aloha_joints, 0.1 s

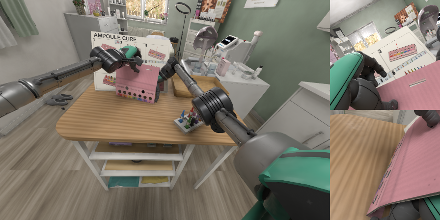R joints 86 24 -29 27 79 -94 -47, 658 -253 838, -34 27 -90, 64 77 -1, 47, tips 15 4 123, 15 88 125, 6 43 74, -10 40 66, -22 39 60. L joints 103 -7 -86 44 57 -14 38, 736 -231 995, 43 -52 -73, -62 42 -67, 31, tips 15 -16 124, 15 -79 125, 6 -44 74, -10 -40 66, -21 -39 60. Torso joints 154. Base. Head -30 28. Camera 185 -45 1201, 63 -44 -64, -48 -87 12
[1.795, -0.114, -1.500, 0.764, 1.000, -0.253, 0.656, 0.32, 0.015, -0.016, 0.124, 0.015, -0.079, 0.125, 0.006, -0.044, 0.074, -0.010, -0.040, 0.066, -0.021, -0.039, 0.060, 1.497, 0.417, -0.504, 0.477, 1.371, -1.635, -0.814, 0.49, 0.015, 0.004, 0.123, 0.015, 0.088, 0.125, 0.006, 0.043, 0.074, -0.010, 0.040, 0.066, -0.022, 0.039, 0.060, 0.154, 0.000, 0.000, 0.000, -0.520, 0.490]

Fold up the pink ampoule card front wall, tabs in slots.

[1.796, -0.264, -1.499, 0.487, 1.476, -0.200, 0.160, 0.32, 0.014, -0.016, 0.124, 0.016, -0.079, 0.125, 0.006, -0.043, 0.075, -0.010, -0.040, 0.065, -0.021, -0.039, 0.060, 1.519, 0.396, -0.524, 0.419, 1.350, -1.633, -0.830, 0.50, 0.015, 0.004, 0.123, 0.013, 0.092, 0.125, 0.006, 0.044, 0.073, -0.010, 0.040, 0.066, -0.021, 0.039, 0.060, 0.153, 0.000, 0.000, 0.000, -0.519, 0.490]
